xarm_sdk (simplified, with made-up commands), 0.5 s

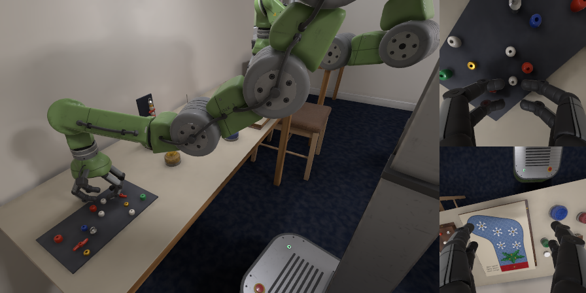R 451 -247 206, 0 0 -100, 0 100 0, 126, tips 18 -74 147, 18 74 147, -18 74 147, -18 -74 147. L 513 447 14, 0 0 -100, 60 80 0, 24, tips 18 20 131, 18 -20 131, -18 -20 131, -18 20 131. Base. Camera -62 567 495, 57 -61 -55, -74 -67 -2
right.set_servo_cartesian([451.0, -246.6, 206.1, -180.0, 0.0, 180.0])
right.set_gripper_position(850)
right.move_thumb(18.4, -73.8, 146.7)
right.move_index(18.4, 73.6, 146.7)
right.move_middle(-18.4, 73.6, 146.7)
right.move_ring(-18.4, -73.6, 146.7)
left.set_servo_cartesian([512.9, 447.3, 14.4, -179.9, -0.2, 143.1])
left.set_gripper_position(162)
left.move_thumb(18.4, 19.8, 130.7)
left.move_index(18.4, -20.3, 130.7)
left.move_middle(-18.4, -19.7, 130.6)
left.move_ring(-18.4, 20.1, 130.7)
base.move(0.0, 0.0, 0.0)

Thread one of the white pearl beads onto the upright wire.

right.set_servo_cartesian([451.1, -246.6, 206.1, -180.0, 0.0, 180.0])
left.set_servo_cartesian([513.7, 446.8, 1.6, -180.1, -0.1, 143.2])
left.set_gripper_position(163)
left.move_thumb(18.4, 19.7, 130.7)
left.move_index(18.4, -20.2, 130.8)
left.move_middle(-18.4, -19.3, 130.8)
left.move_ring(-18.4, 19.5, 130.9)
